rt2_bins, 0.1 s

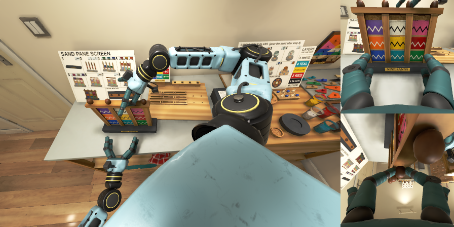R 454 -162 237, 42 61 -67, -83 56 0, 15, tips 17 -9 130, 19 22 130, -19 95 113, -19 -92 115. L 398 -54 74, 65 -75 9, -75 -66 0, 110, tips 19 63 131, 19 -63 131, -19 -63 131, -19 63 131. Base. Head -49 55. Camera 99 -55 585, 38 -43 -82, -75 -66 0

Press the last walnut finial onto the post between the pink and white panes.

0 128 128 128 128 128 128 214 128 126 128 128 130 128 128 128 128 128 128 128 128 128 128 128 128 128 5 128 128 128 128 128 128 128 128 128 128 128 128 128 128 128 128 128
